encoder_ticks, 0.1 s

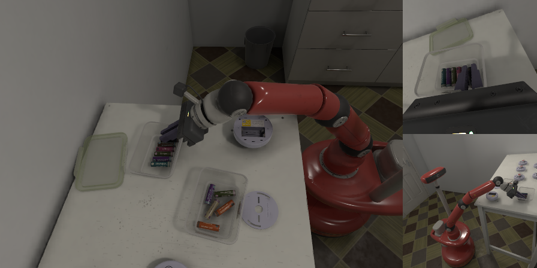R joints -22 32 3 35 -17 63 -156, 725 233 971, 79 10 -60, 5 -99 -9, 9. Torso joints 192. Camera 550 576 1519, 12 -54 -83, -99 -11 -7
1796,2407,2081,2441,1856,2761,272,9,192

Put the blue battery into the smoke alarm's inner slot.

1794,2410,2083,2423,1859,2805,271,9,192
